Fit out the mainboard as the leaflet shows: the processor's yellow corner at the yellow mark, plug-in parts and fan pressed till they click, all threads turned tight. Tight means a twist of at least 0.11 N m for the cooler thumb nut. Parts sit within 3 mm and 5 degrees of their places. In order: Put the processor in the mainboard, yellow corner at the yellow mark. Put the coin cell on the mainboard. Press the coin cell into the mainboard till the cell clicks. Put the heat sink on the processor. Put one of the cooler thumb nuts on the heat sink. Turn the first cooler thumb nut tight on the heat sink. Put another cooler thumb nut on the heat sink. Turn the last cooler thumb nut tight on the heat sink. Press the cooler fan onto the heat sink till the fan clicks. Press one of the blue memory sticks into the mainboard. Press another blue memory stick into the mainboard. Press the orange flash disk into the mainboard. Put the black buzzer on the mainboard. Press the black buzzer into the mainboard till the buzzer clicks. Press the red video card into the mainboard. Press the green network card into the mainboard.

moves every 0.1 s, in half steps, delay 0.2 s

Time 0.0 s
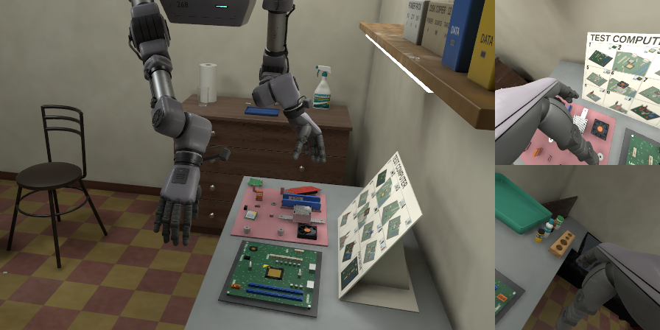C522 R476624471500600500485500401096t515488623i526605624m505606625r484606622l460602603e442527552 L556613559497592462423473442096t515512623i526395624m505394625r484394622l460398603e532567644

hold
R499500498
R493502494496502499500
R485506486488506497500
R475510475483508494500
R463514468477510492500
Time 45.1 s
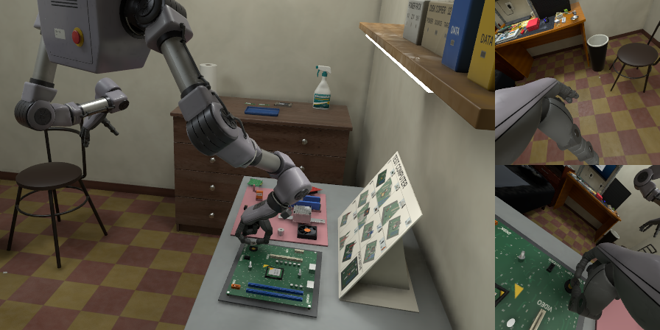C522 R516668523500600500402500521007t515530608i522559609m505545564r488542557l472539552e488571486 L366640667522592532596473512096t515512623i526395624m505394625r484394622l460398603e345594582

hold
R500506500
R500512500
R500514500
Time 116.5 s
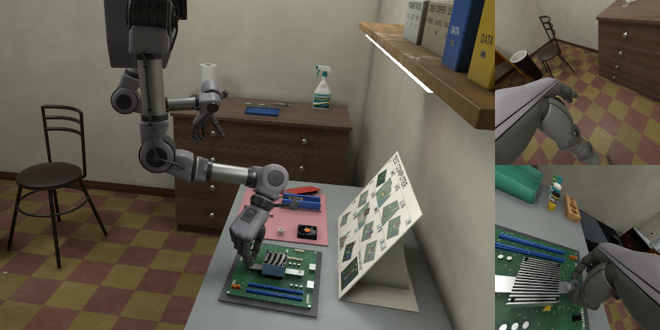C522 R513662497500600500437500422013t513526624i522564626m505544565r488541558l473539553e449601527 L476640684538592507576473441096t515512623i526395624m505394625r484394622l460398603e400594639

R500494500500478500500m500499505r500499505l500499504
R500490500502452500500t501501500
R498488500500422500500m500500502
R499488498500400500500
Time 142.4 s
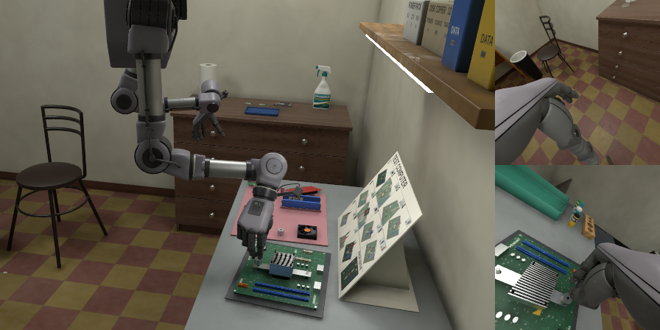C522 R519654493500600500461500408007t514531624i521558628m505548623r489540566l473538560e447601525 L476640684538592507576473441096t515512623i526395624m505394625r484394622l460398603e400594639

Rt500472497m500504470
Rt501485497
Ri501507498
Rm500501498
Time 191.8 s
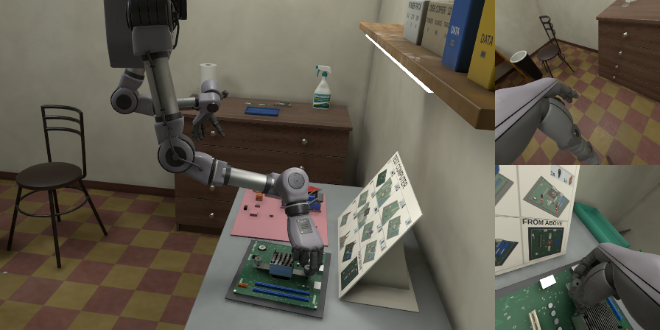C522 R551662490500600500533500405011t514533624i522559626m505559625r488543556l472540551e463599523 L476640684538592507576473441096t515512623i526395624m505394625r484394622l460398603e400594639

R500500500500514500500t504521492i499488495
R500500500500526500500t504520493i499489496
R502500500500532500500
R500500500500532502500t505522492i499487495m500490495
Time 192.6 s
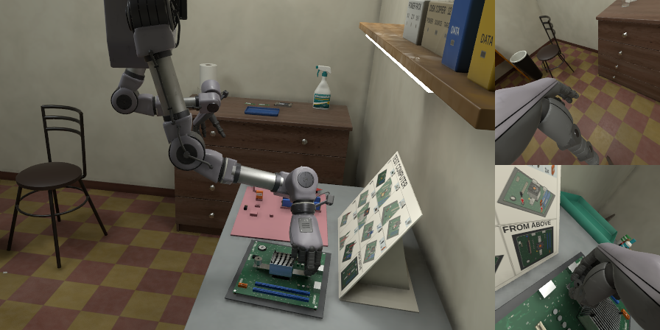C522 R552662490500600500509500400011t514534624i521558625m505561625r488543556l472540551e469598525 L476640684538592507576473441096t515512623i526395624m505394625r484394622l460398603e400594639

R498500500500502500500
R498500500500514500500
R498500500500526500500
R498500500500532500500
R496500499500532500500
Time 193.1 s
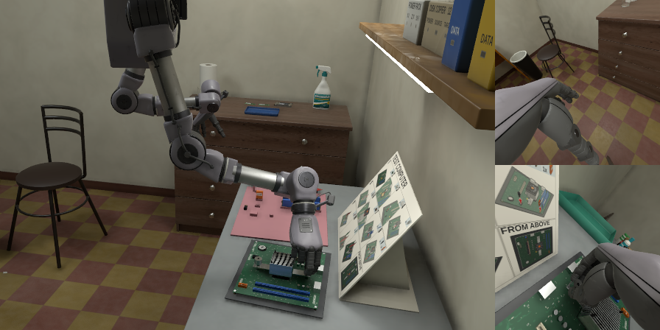C522 R552662490500600500503500400011t515534624i521558625m505561625r488543556l472540551e472597526 L476640684538592507576473441096t515512623i526395624m505394625r484394622l460398603e400594639

R496500499500522502500
hold
Rt507527489i499488495m500485493
hold
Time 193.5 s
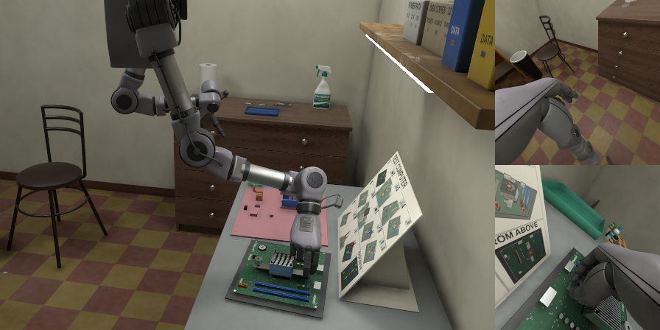C522 R552662490500600500485500401011t513534624i521557625m505561625r488543556l472540551e477596527 L476640684538592507576473441096t515512623i526395624m505394625r484394622l460398603e400594639

R496500501500502500500
R496500501500514500500
R496500499502526500500
R496500499502534500500
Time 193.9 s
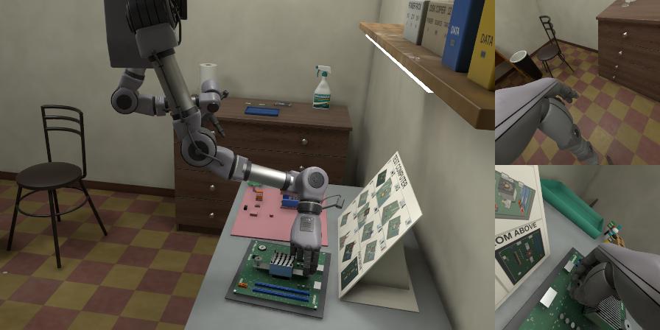C522 R552662490500600500481500402011t513534624i521557625m505561625r488543556l472540551e477595527 L476640684538592507576473441096t515512623i526395624m505394625r484394622l460398603e400594639

R494500500500534502500t509527489
R493500502500522502500
Rt504525489i499491497m500483492
Rt498519492m500481491
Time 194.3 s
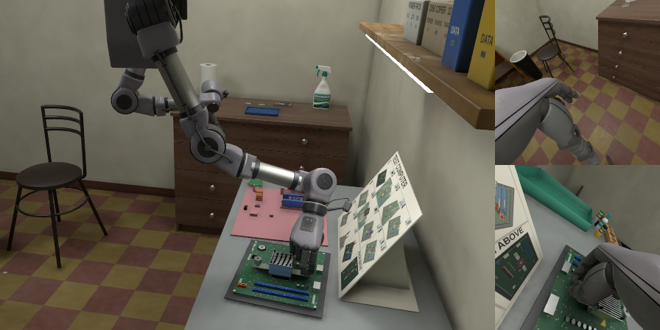C522 R552662489500600500462500408002t520540623i521553623m505562625r488543556l472540551e483593527 L476640684538592507576473441096t515512623i526395624m505394625r484394622l460398603e400594639

Rt496514493i499490496m500487494
Rt496515493
Ri499488495
hold
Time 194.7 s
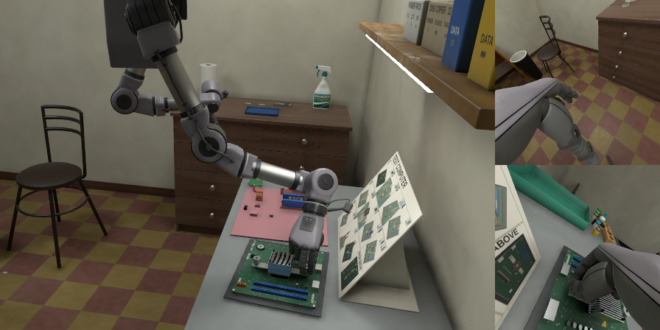C522 R552662489500600500461500408000t521546621i521554624m505558624r488543556l472540551e483593527 L476640684538592507576473441096t515512623i526395624m505394625r484394622l460398603e400594639

hold
Rt497515493m500488495
hold
Ri499486494
Rt498516492i499485494m500488494
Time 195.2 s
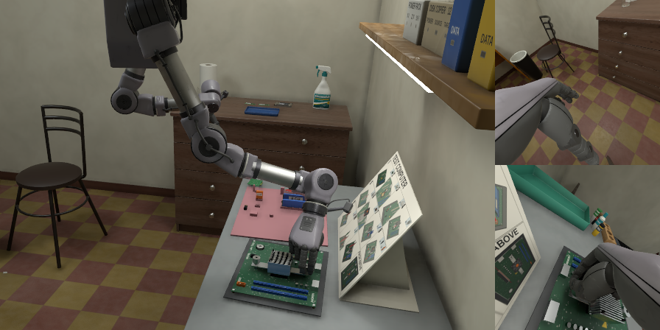C522 R552662489500600500461500408000t521547621i521556625m505556625r488543556l472540551e483593527 L476640684538592507576473441096t515512623i526395624m505394625r484394622l460398603e400594639

R499502506500502500500
R499502504500514500500
R500502506502526500500
R500500506502532500500i499484494
R502500507502530500500t499515493
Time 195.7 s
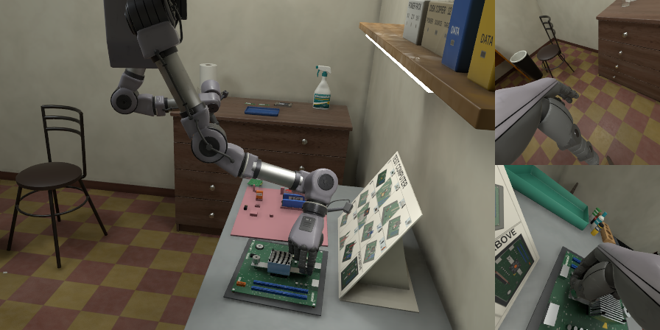C522 R551662489500600499455499411000t520548620i521556625m505554624r488543556l472540551e486591527 L476640683538592507576473441096t515512623i526395624m505394625r484394622l460398603e400594639

R502500507500522500500
Ri499483493
Rt500515492m500490495
Ri499482493
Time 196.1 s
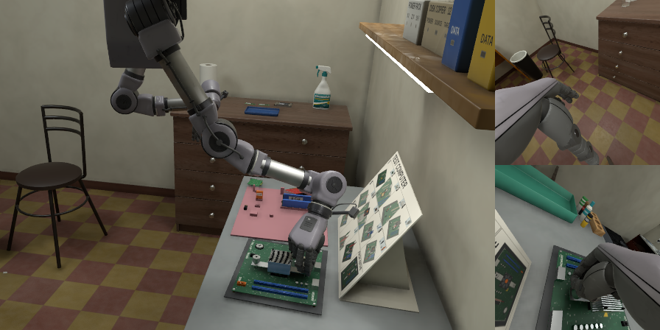C522 R551662489500600499440499420000t519549620i521557626m505553623r488543556l472540551e491589527 L476640684538592507576473441096t515512623i526395624m505394625r484394622l460398603e400594639

hold
R504494499t499506497i499489496m500497498r500499502l500500502
R506486493t498490502i500502498m500508501r500499505l501498505
R507478496t497478504i501511500m500515502r500498509l501497506
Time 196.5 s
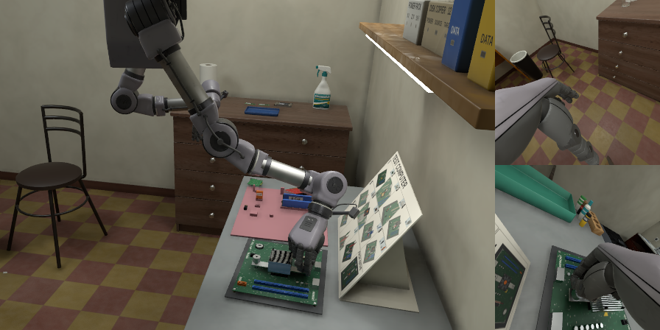C522 R551662489499600499440499420000t518549620i521557626m505552623r488543556l472540551e491589527 L476640684538592507576473441096t515512623i526395624m505394625r484394622l460398603e400594639

R504474499502498499500t497479504i501511500m500516503r500498508l501498506
R499482504502488500500t498485502m500510501r500499505l500500505
R496492507500474500500
R495496513500452500500t500498500r500500501
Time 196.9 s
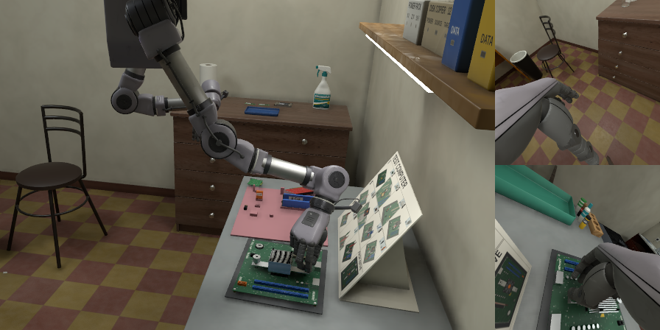C522 R552658488500600500442500418024t515528625i522567626m505567625r489540565l473537558e489590526 L476640684538592507576473441096t515512623i526395624m505394625r484394622l460398603e400594639

R494496517500434500500
R492498515500424500500
R493500513500422500500
R496502509500422498500
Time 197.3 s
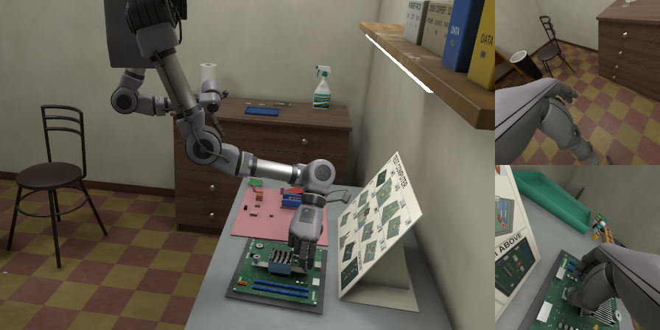C522 R551657491499600500480500402027t515526624i522567626m505568625r489540566l473538560e475596527 L476640684538592507576473441096t515512623i526395624m505394625r484394622l460398603e400594639

R499504506500424498500
R500508502500434498500
R500514500500450498500
R500520498500472498500
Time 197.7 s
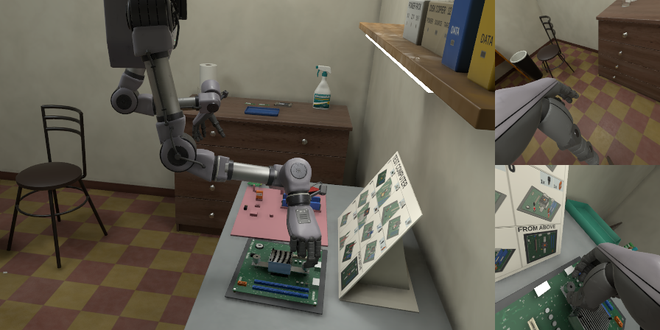C522 R550658493499600500532500405027t515526625i522567626m505568625r489540566l473538560e461599524 L476640684538592507576473441096t515512623i526395624m505394625r484394622l460398603e400594639

R500522498500490500500
R500518500
R501510502
hold
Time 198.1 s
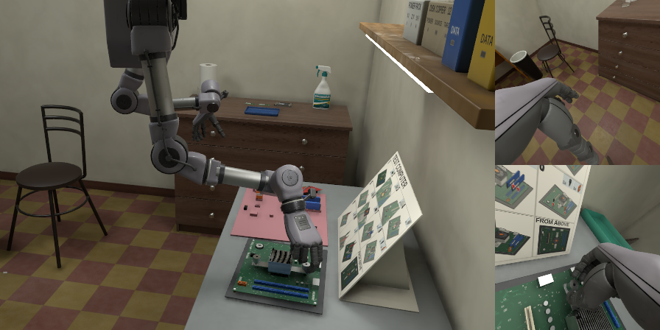C522 R550662493500600500544500410027t515526625i522567626m505568625r489540566l473538560e459600523 L476640684538592507576473441096t515512623i526395624m505394625r484394622l460398603e400594639

R498502500
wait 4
R502500500t500504500i500495500m500497501
R503500503t500506500i499494500m500496501
Ri499494500m500495500
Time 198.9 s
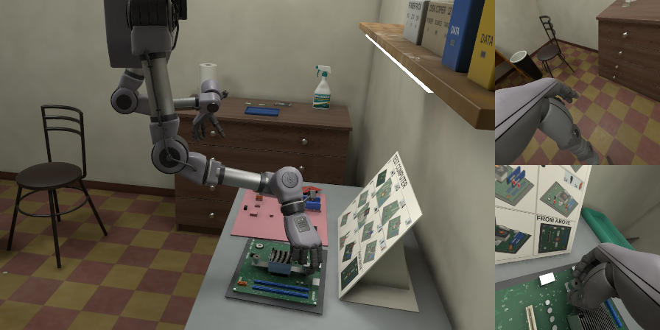C522 R550662493500600500544500410027t515526625i522567626m505568625r489540566l473538560e459600523 L476640684538592507576473441096t515512623i526395624m505394625r484394622l460398603e400594639

Rt500505500i499493500m500494500
Rt500505500i499493500m500494500
Rt500500499i500498499m500494500
Rt500502499i500495498m500498499
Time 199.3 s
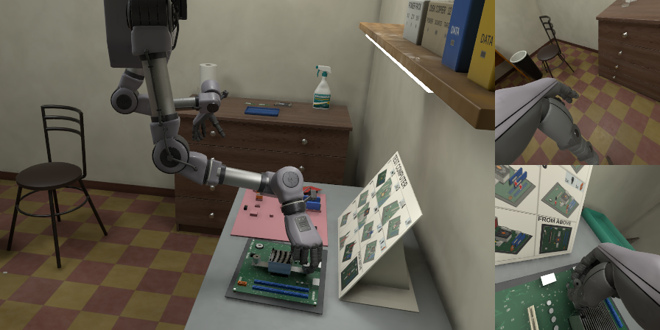C522 R551662493500600500544500410015t515531625i522561626m505562626r489540566l473538560e459600523 L476640684538592507576473441096t515512623i526395624m505394625r484394622l460398603e400594639

Rt502515495i499490496m500494496r500500499l500500498
Rt503526491i499485495m500490494r500500497
R498500501500510500500t503529489i499483494m500488494l500500497
R498500500500518500500r500500497
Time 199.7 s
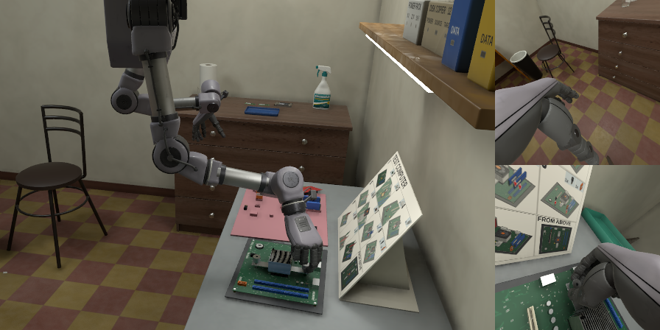C522 R551662493500600500544500410012t515532624i522559626m505559625r489540565l473538558e459600523 L476640684538592507576473441096t515512623i526395624m505394625r484394622l460398603e400594639

R500500500500524500500i499482493r500500497l500500498
R498500500500524500500t504525490i499484494l500500498
Rt504524491m500489496r500500497l500500498
R498500500i499485495r500501497l500500498
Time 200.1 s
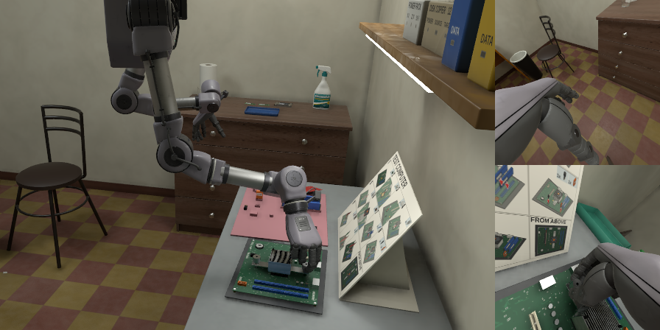C522 R551662493500600500530500405011t513533624i521559626m505559625r489540561l473538556e462599525 L476640684538592507576473441096t515512623i526395624m505394625r484394622l460398603e400594639

R498500500500502500500t506528489i499484494m500487494l500501498
Rt506531487i499482493m500486493r500501497l500501498
Rt507534485i498480492m500484492r500501498l500501498
Rl500501498
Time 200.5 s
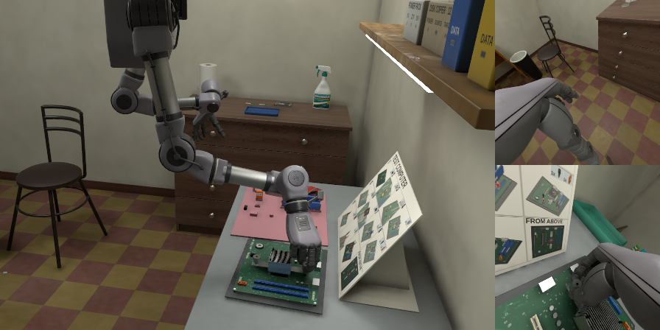C522 R551662493500600500528500404011t513533624i521559626m505559625r488541558l473539553e463599525 L476640684538592507576473441096t515512623i526395624m505394625r484394622l460398603e400594639

R498500500500510502500r500501499
R498500500500518502500t507534484m500485492r500501499l500501499
R498500500500514500500
R496500501500506500500
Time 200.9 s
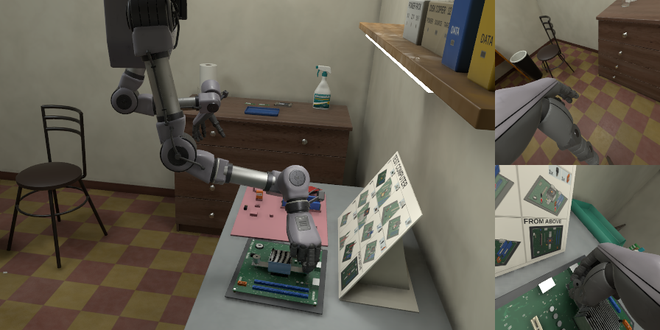C522 R551662493500600500522500402011t512533624i521558626m505559625r488543556l472540551e465599526 L476640684538592507576473441096t515512623i526395624m505394625r484394622l460398603e400594639

hold
Rt510533485
Rt507526490i499485494m500488494
Rt502509497i500495498m500496498
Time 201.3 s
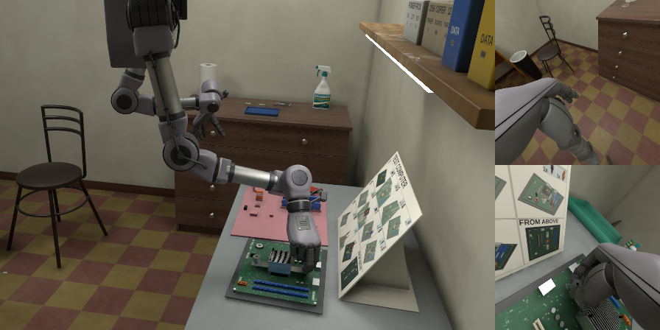C522 R551662493500600500519500402011t512533624i521558626m505560626r488543556l472540551e465599526 L476640684538592507576473441096t515512623i526395624m505394625r484394622l460398603e400594639

Rt499500500i500501500m500501500
Rt500499500
hold
Rt500500499i500500499m500501500
Rt500498500i500502500m500503500
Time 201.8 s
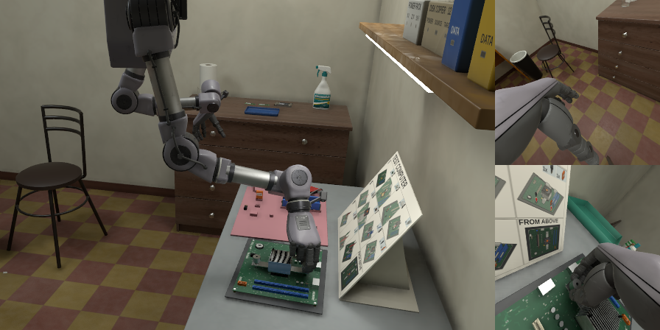C522 R551662493500600500519500402016t512531624i522561627m505562626r488543556l472540551e465599526 L476640684538592507576473441096t515512623i526395624m505394625r484394622l460398603e400594639

Rt501494500i501507499m500507500r500499503l500499502
R500500500t502492500i501511498m500508499r500499505l500498505
Rt502491500i501512498m500510499r500499505l501498506
Rt502490500i501510500m500510500r500499506l500499505
Rt501490500i501509501m500511500r500499505l500500503
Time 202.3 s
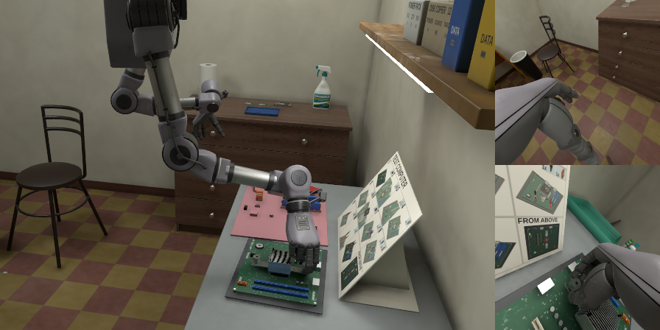C522 R550662493500600500519500402030t513525624i522569625m505569625r488542559l473538554e465599526 L476640684538592507576473441096t515512623i526395624m505394625r484394622l460398603e400594639

Rt501489500i501509501m500511500r500499504l500500502
Rt500489500i501510500m500511500
Rt500489500i501510500m500511500
Ri501508500m500507500r500500501
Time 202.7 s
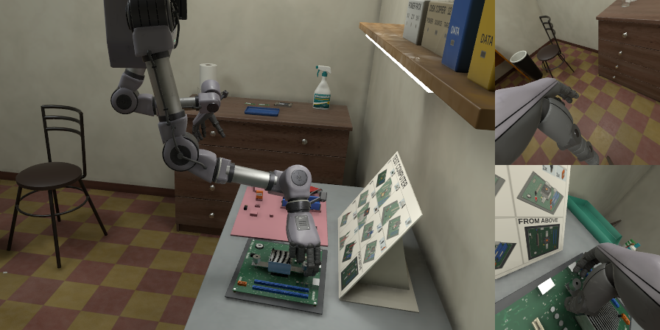C522 R550662493500600500519500402055t515512624i524581626m505583625r489541565l473538559e465599526 L476640684538592507576473441096t515512623i526395624m505394625r484394622l460398603e400594639

Rm500503500
hold
hold
hold
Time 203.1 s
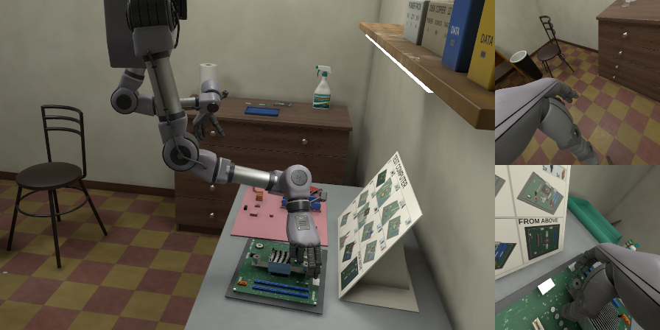C522 R551662493500600500519500402073t515503624i525591626m505591625r489540566l473538559e465599526 L476640684538592507576473441096t515512623i526395624m505394625r484394622l460398603e400594639

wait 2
R500496500
R500480500
R500462502500496498500
R501454513496480493500
R501458527489462487500
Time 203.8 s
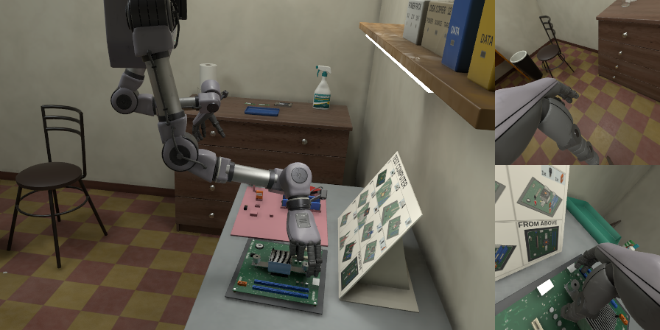C522 R551658493501600500520500402073t515503624i525591626m505591625r489540566l473538559e464599526 L476640684538592507576473441096t515512623i526395624m505394625r484394622l460398603e400594639

R501468544485444480500
R504480550482432475500
R505486553482426475500
R507488553483424477500
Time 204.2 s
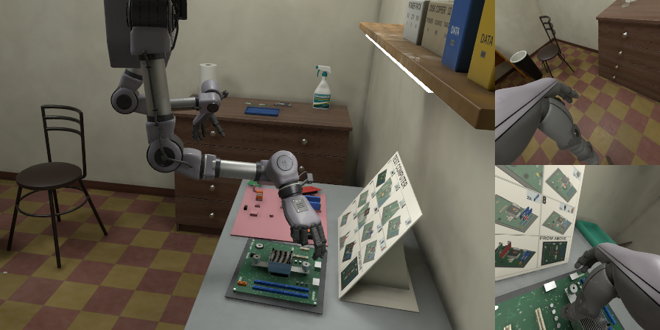C522 R552651500514599493552486416073t515503624i525591626m505591625r489540566l473538559e450601528 L476640684538592507576473441096t515512623i526395624m505394625r484394622l460398603e400594639

R507492553484424483500
R509494554483424487500
R509496554482422491500
R510498552480424497500
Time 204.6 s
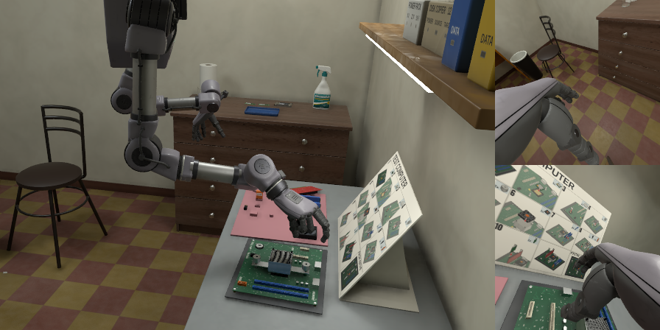C522 R554649512530595492585469457073t515503624i525591626m505591625r489540566l473538559e438600527 L476640684538592507576473441096t515512623i526395624m505394625r484394622l460398603e400594639

R512500550480426499500
R512500550481428501500
R512502552481426503500
R513502555482424506500
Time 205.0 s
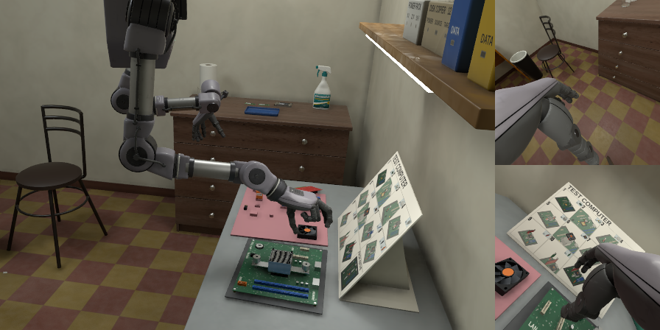C522 R556649521534594495594466504073t515503624i525591626m505591625r489540566l473538559e437600526 L476640684538592507576473441096t515512623i526395624m505394625r484394622l460398603e400594639

R514502557483420508500
R514504557484420513500
R515508553487422519500
R517512554487422526500
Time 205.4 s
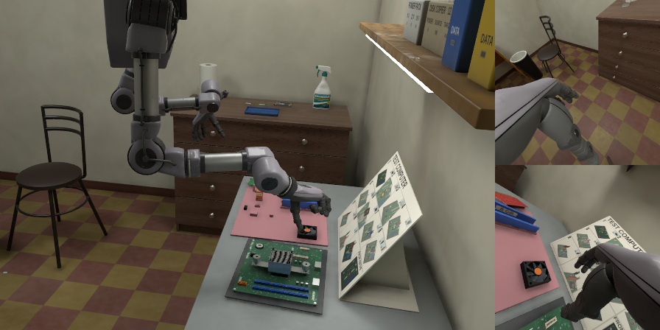C522 R559649533530595500576476561073t515503624i525591626m505591625r489540566l473538559e447600520 L476640684538592507576473441096t515512623i526395624m505394625r484394622l460398603e400594639

R518514552488422530500
R517518554488424532500
R515524547491436529500
R510532535495454521500
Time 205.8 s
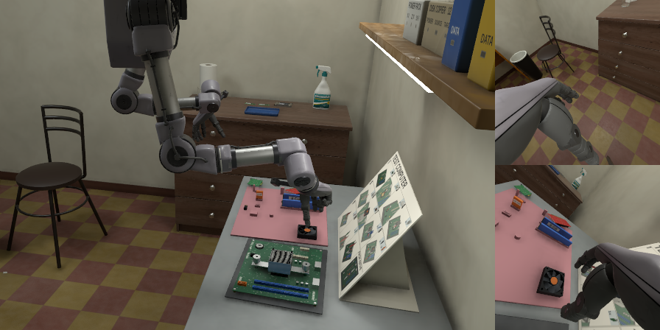C522 R561653544511599502536495593073t515503624i525591626m505591625r489540566l473538559e471597524 L476640684538592507576473441096t515512623i526395624m505394625r484394622l460398603e400594639

R501530519497474514500
hold
R500502500500498502500
R500500500
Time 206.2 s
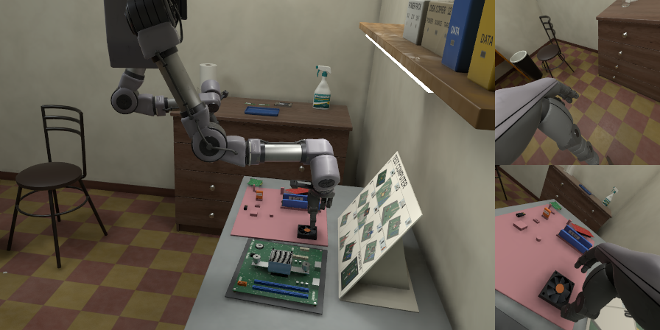C522 R562658549500600500515500599073t515503624i525591626m505591625r489540566l473538559e484593530 L476640684538592507576473441096t515512623i526395624m505394625r484394622l460398603e400594639

hold
hold
R496510501
R489524501
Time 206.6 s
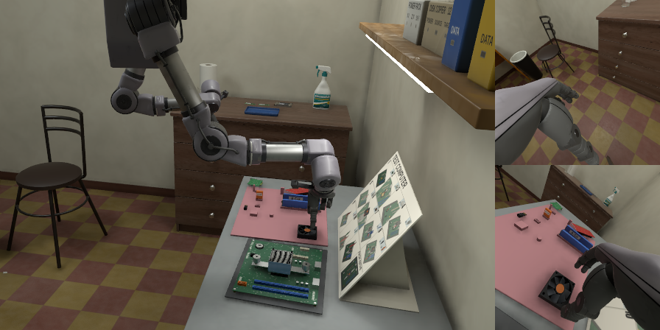C522 R562658549500600500514500599073t515503624i525591626m505591625r489540566l473538559e484593530 L476640684538592507576473441096t515512623i526395624m505394625r484394622l460398603e400594639

R483536502500502500500
R485540502
R489536501
R498528500
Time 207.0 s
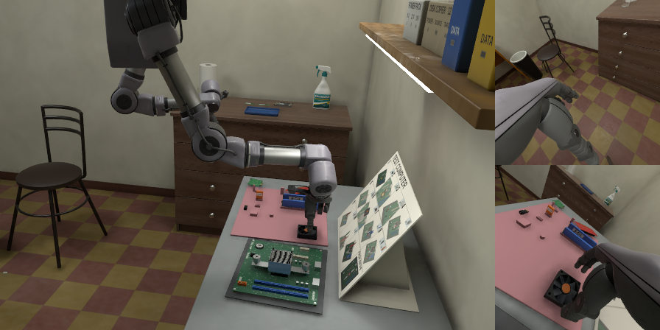C522 R560664549500600500515500599073t515503624i525591626m505591625r489540566l473538559e483593531 L476640684538592507576473441096t515512623i526395624m505394625r484394622l460398603e400594639

R500520498
R500512498
R500506500
hold
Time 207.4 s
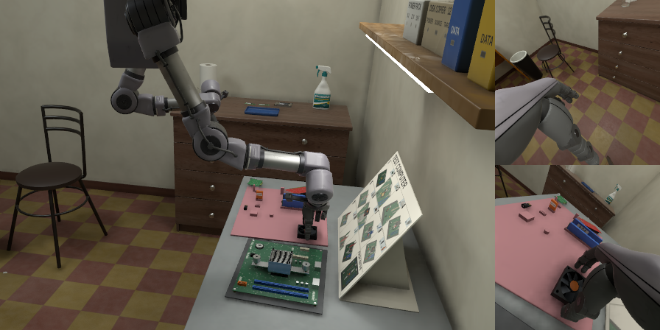C522 R559669549500600500515500599073t515503624i525591626m505591625r489540566l473538559e484593531 L476640684538592507576473441096t515512623i526395624m505394625r484394622l460398603e400594639

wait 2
Rt500503500i500499500m500498500
Rt500506500i500496500m500495500
hold
Rt500505500i500496500m500495500
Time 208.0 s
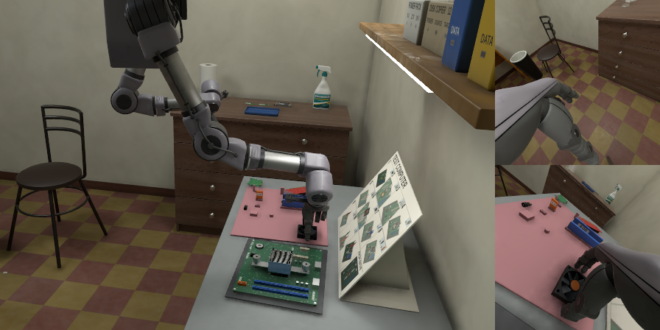C522 R560669549500600500515500599069t515506624i524590626m505589625r489540566l473538559e484593531 L476640684538592507576473441096t515512623i526395624m505394625r484394622l460398603e400594639

Rt500505500i500496500m500495500
Ri500496500m500495500
Rt500504500i500496500m500495500
Rt500499500i500496500m500500499
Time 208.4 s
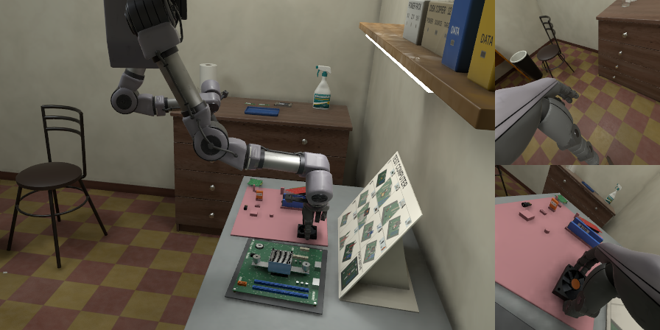C522 R559669549500600500515500599058t515511624i524584626m505584625r489540566l473538559e484593531 L476640684538592507576473441096t515512623i526395624m505394625r484394622l460398603e400594639

Ri500495500m500501500
Rt501506500i500498500m500497500
Rt501516499i500495500m500492499r500500497l500500498
Rt502525497i499492499m500489498
Ri499490499r500500497l500500497
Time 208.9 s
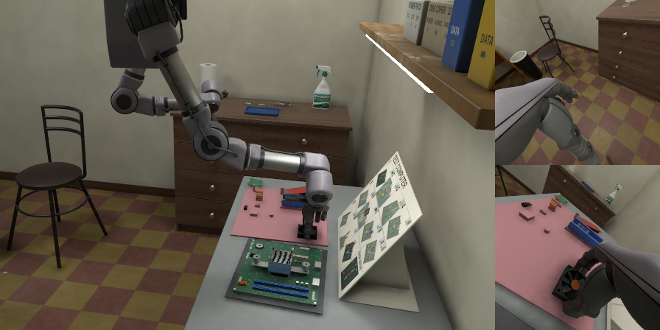C522 R559669549500600500515500599056t515511624i524582626m505582625r489540566l473538559e484593531 L476640684538592507576473441096t515512623i526395624m505394625r484394622l460398603e400594639

Ri499489499m500488498r500500497
Rl500500498
Rr500500497l500500498
Rr500500497l500500498
R500494500
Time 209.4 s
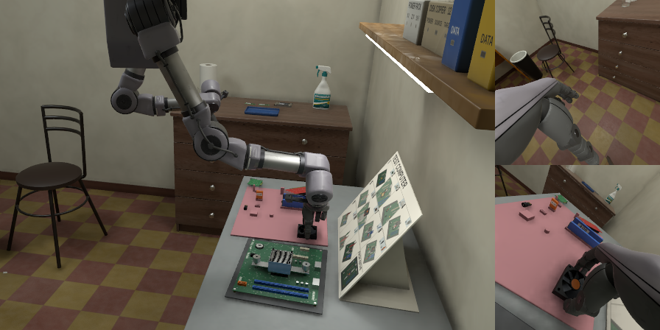C522 R559669549500600500515500599055t515512625i524582626m505582625r489541561l473538555e484593531 L476640684538592507576473441096t515512623i526395624m505394625r484394622l460398603e400594639

R499474498r500501497l500501498
R495450488500502494500
R480430464500502477500
R464422439501502465500t501523496r500501499l500501498
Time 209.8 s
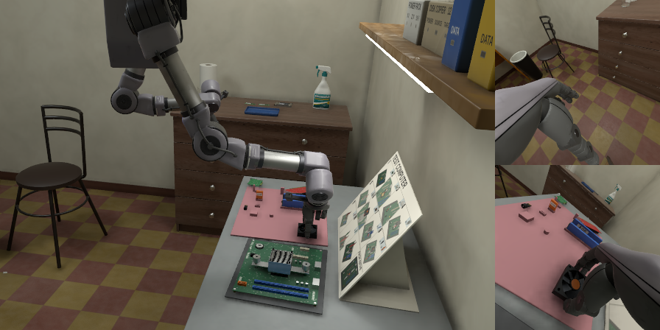C522 R559665549500600500516500599055t515512625i524582626m505582625r488541558l473538553e481594530 L476640684538592507576473441096t515512623i526395624m505394625r484394622l460398603e400594639

R451424417500502461500
R449438409499504465500
R447460398496504476500
R445482391494504490500
